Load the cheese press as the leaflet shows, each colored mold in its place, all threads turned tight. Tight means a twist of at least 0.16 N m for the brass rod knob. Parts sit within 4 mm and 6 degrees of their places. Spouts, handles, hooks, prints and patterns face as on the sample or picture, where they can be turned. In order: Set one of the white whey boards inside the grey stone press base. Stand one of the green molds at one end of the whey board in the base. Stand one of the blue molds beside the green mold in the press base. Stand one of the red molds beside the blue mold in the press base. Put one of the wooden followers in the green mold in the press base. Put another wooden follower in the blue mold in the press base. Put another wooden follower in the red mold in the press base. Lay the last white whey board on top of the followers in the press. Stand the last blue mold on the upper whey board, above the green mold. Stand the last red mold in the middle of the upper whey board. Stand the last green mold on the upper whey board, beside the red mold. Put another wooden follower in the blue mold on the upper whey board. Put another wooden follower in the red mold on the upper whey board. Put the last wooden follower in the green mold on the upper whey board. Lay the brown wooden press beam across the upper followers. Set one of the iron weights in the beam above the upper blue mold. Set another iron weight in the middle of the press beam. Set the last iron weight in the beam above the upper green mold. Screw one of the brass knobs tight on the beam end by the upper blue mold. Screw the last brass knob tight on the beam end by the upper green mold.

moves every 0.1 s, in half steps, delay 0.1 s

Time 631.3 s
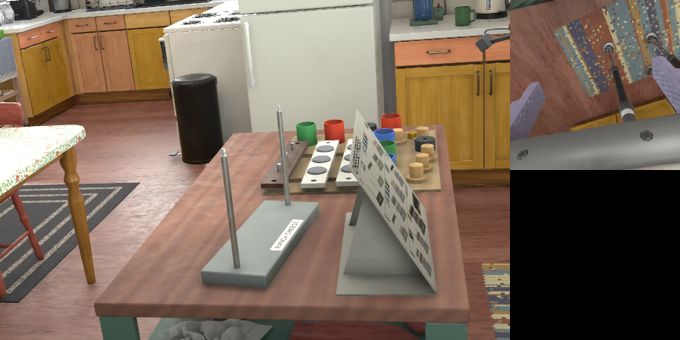C518 R622596585500600501537499593110e683563525

hold
R500494500
R500484500e500484500
R500472500e500470500
R500472500e500468500
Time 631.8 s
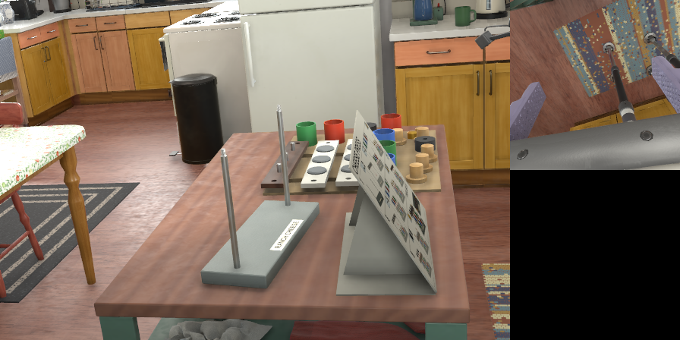C518 R622594585500600501537499593110e683562525

R500484500e500482500
hold
hold
hold
hold
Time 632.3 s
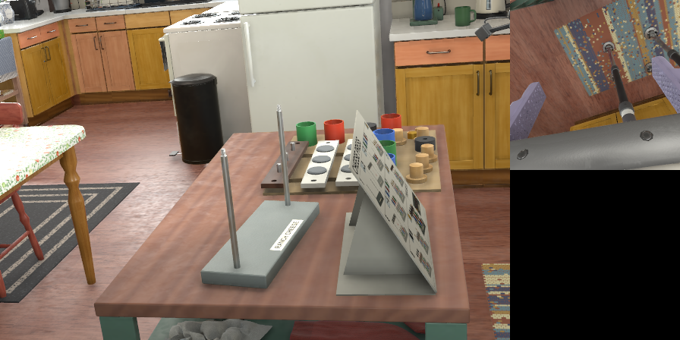C518 R622591585500600501537499593110e683557525

B502499502
B512497509
B528495520
B544492532
B554490540
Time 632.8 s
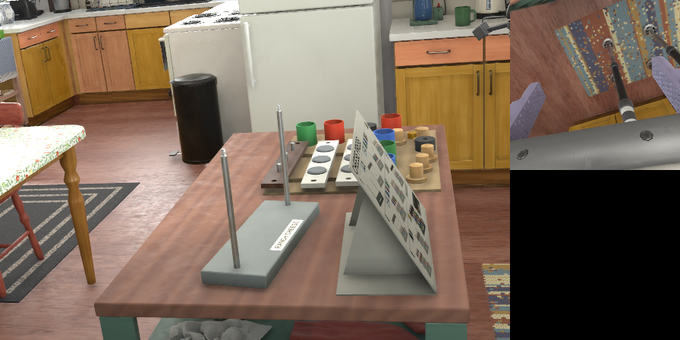C518 R619590584500600501535500594110e681557526

B557489542
B554490540
B545492533
B531494523
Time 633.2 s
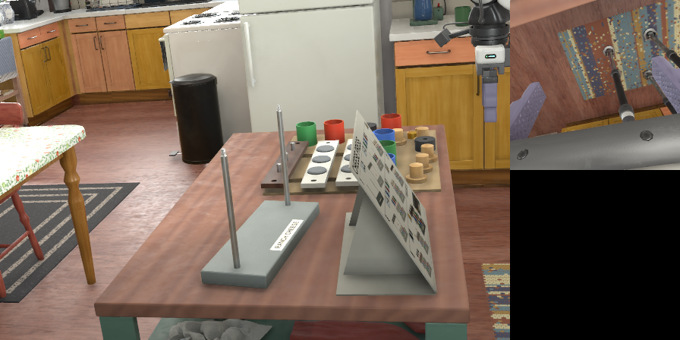C518 R600591581500600501525499597110e669557530

B514497511
hold
hold
hold
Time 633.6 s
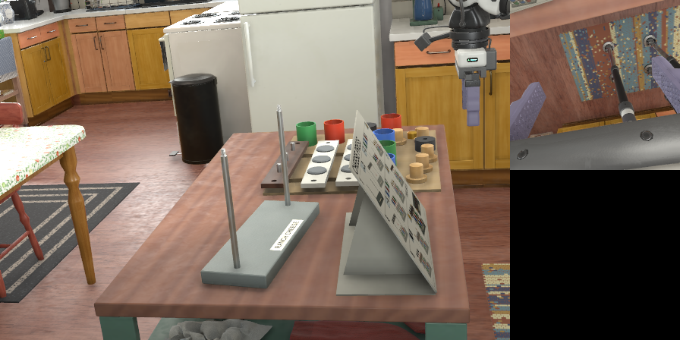C518 R593591580500600501520499598110e665557531

hold
hold
hold
E499502
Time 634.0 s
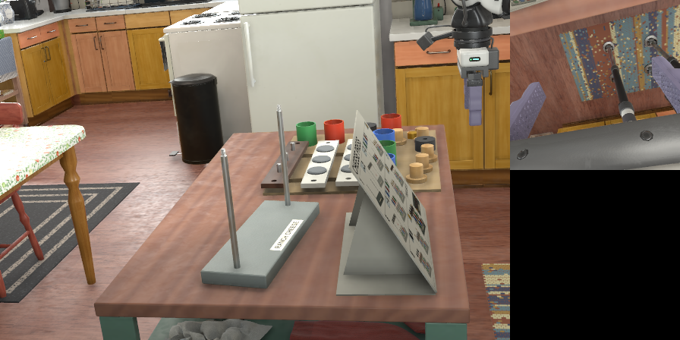C518 R594591579500600501520499598110e665557531

E489513
E476530
E468539
E474532
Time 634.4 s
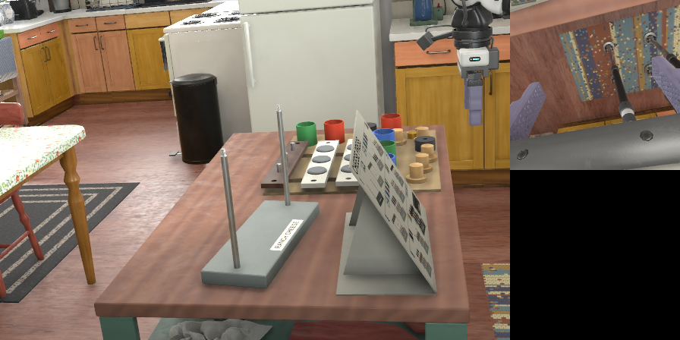C518 R594591579500600501520499598110e665557531

hold
hold
hold
hold
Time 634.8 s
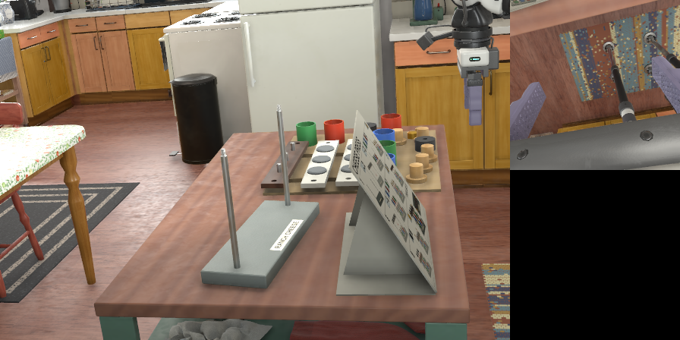C518 R594591579500600501520499598110e665557531

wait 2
R494504510500500500466
R490508524
R480514547500498500500
R469522569500494500500
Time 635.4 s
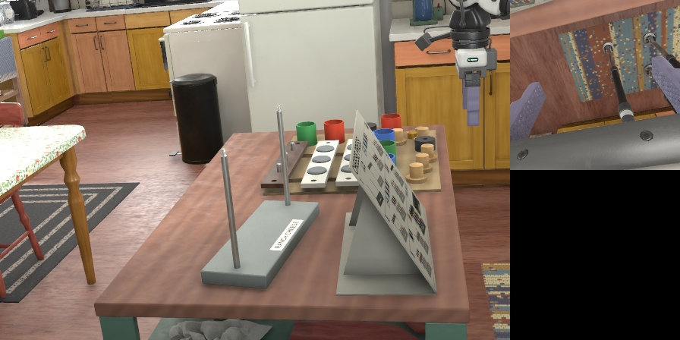C518 R593591581500600501520499598110e663557531

R455530595500486500500e414456517
R448536614501474502500e392452529
R444538623501462502500e366474534
R443540627501452502500e347506540
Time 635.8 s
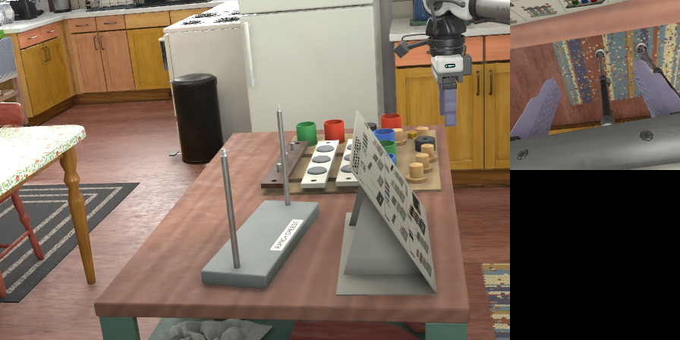C518 R585597599500600500511500599076e647549535

R442540628501444502500e344512553
R442540628501438502500e351512568
R442538628502438501500e358520578
R442540630502438501500e369520590
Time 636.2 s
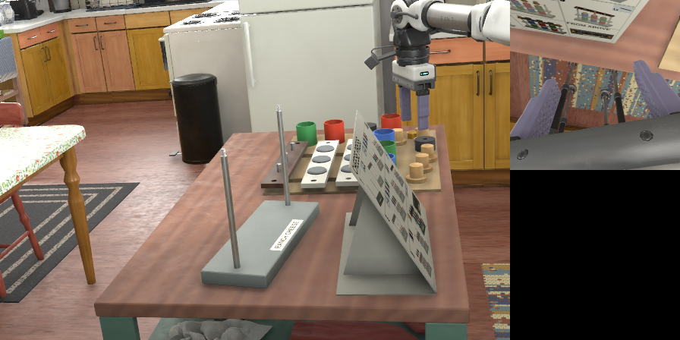C518 R574605624500600499474501597076e616550545

R442542628502438501500e386508599
R442540628501436502500e392524606
R442538628501436504500e404526611
R442540628501438504500e416522618
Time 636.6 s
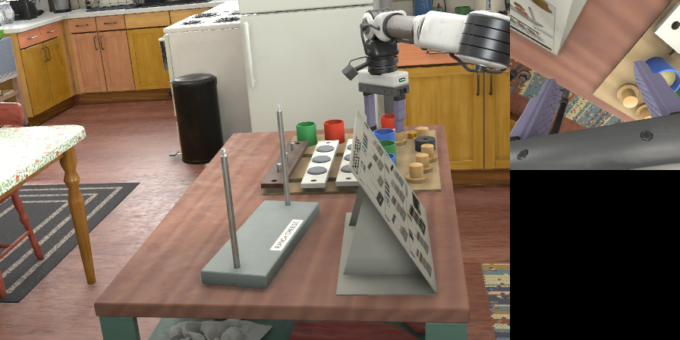C518 R563613649501600500436501577076e592553564

R440540628501438504500e432510622
R442540628502440501500e441516626
R441542626502448501500e452520627
R441542626502458501500
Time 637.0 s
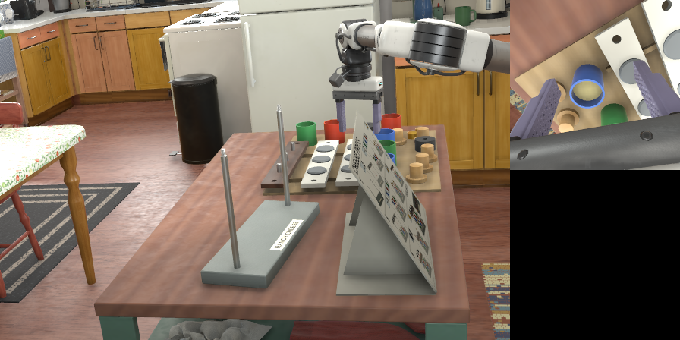C518 R551621675500600499410501544076e577557589

R442542623501470502500
R445544619501480502500
R451542602
R461538583
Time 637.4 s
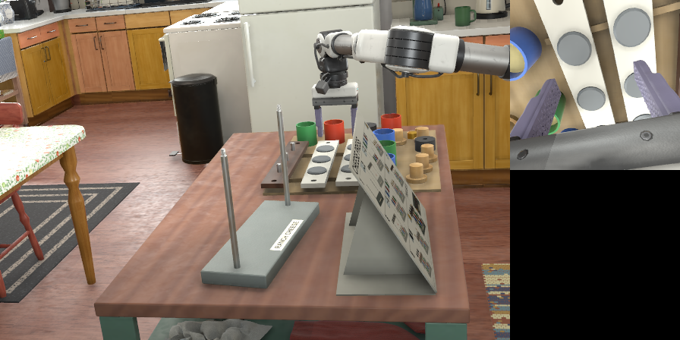C518 R540630699501600499403501523076e571563616

R474530555
R484522531
R491512511
hold
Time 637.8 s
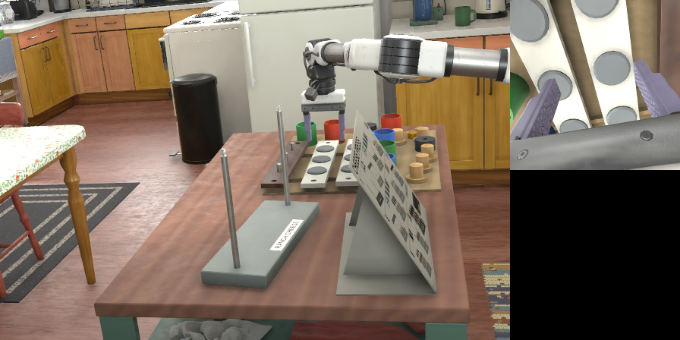C518 R535636712500600499402501521076e570568630

hold
R500500500
hold
R499502502
R496504507
R494510514502500499500
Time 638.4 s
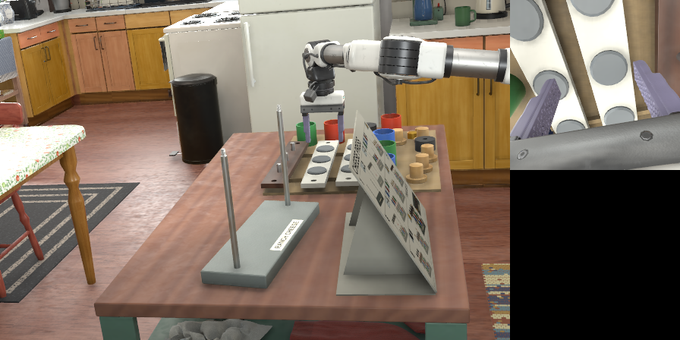C518 R534637713500600499402500521076e570569631

R490514524
R490516525501500498500
R491512521
R495506512
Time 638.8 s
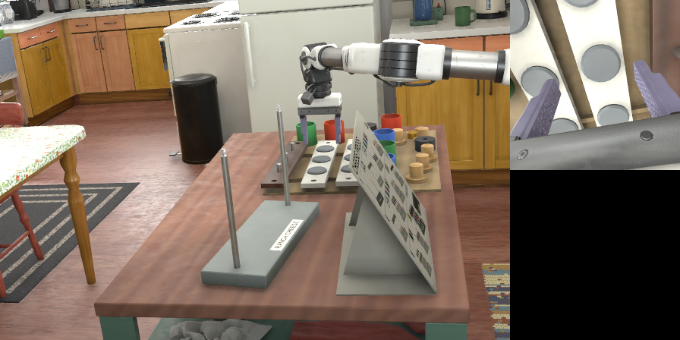C518 R533639717501600500402501521076e571571636

R497502505
hold
hold
R500508500
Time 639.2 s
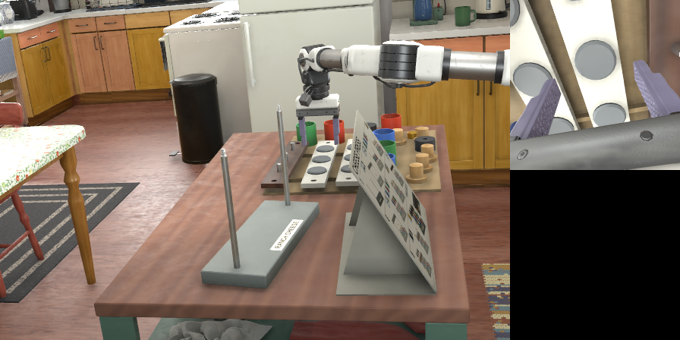C518 R532640718501600500402501521076e571572638

R500516500
R500534500
R498546501
R498552501
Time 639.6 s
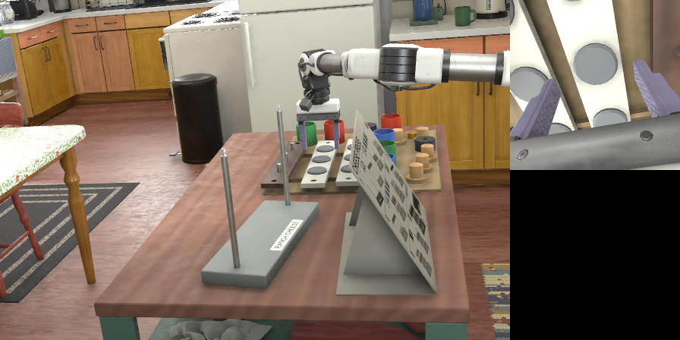C518 R532645718501600500402501521076e571574638

R498544501
R500532500
R500520500
R500512500
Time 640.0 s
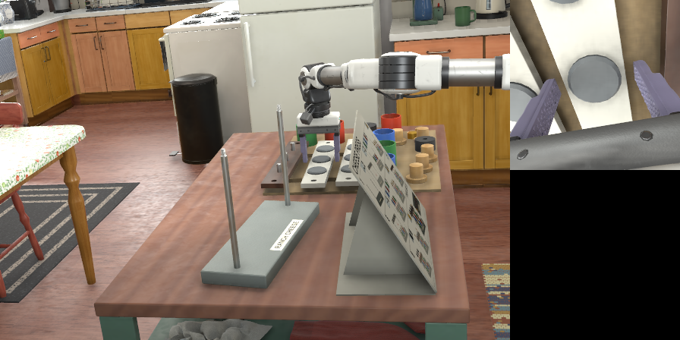C518 R532652718501600500402501521076e571579639

hold
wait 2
R499500498500498500479
hold
R500500500
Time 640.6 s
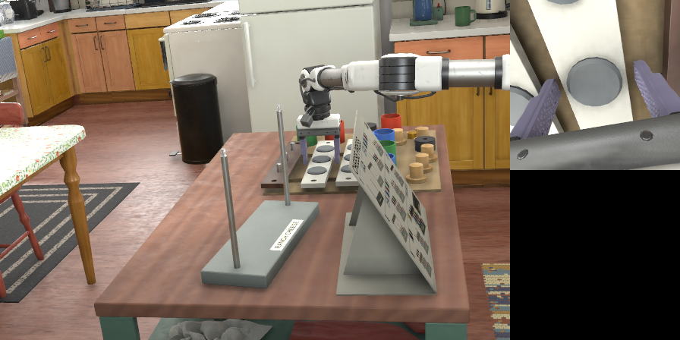C518 R532654718501600500402501521076e571579639

hold
hold
hold
R500500500500500500494
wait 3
R500492500
R500482500
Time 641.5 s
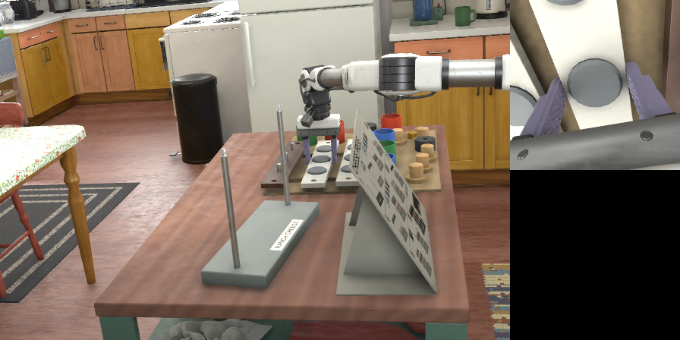C518 R532654718501600500402501521060e571579639

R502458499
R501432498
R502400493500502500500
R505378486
